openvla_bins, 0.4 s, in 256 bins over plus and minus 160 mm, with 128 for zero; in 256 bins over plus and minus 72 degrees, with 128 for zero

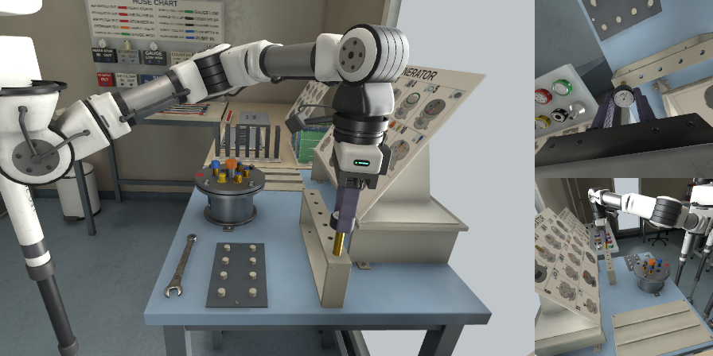R 113 58 450, -5 92 40, 12 -39 91, 34. Camera 1237, 5 -92 -40

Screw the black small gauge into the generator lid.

128 115 123 128 127 128 56
